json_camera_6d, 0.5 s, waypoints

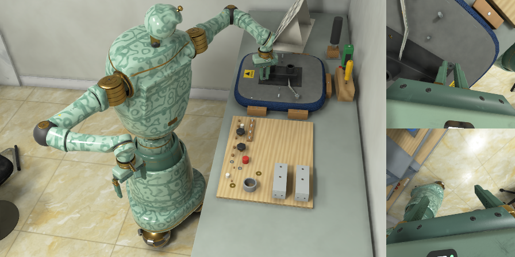R -232 215 1682, 6 74 67, -68 51 -52, 110. L 344 -251 2145, 7 76 65, -99 15 -8, 17. Base. Camera 1367, -6 -75 -66
{"right": {"position": [-0.232, 0.215, 1.682], "rotation": [0.727, 0.427, -0.538, -0.685, 0.513, -0.518], "gripper": 0.110}, "left": {"position": [0.344, -0.251, 2.145], "rotation": [0.158, 0.635, -0.756, -0.985, 0.152, -0.078], "gripper": 0.017}, "base": [0.000, 0.000, 0.000]}

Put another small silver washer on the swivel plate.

{"right": {"position": [-0.232, 0.217, 1.682], "rotation": [0.725, 0.422, -0.545, -0.686, 0.510, -0.518], "gripper": 0.110}, "left": {"position": [0.345, -0.256, 2.186], "rotation": [0.162, 0.636, -0.754, -0.985, 0.153, -0.083], "gripper": 0.016}, "base": [0.000, 0.000, 0.000]}
